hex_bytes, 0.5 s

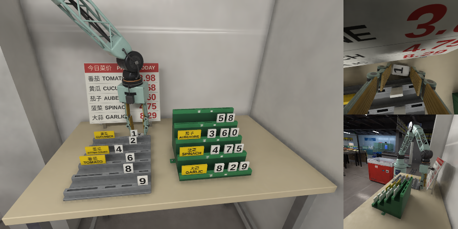R -164 426 754, 2 100 8, 99 -1 -16, 59. Base. Camera 456, 1 41 91, 100 -1 0

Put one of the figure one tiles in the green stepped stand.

7FC80186F800800800A9D800800800
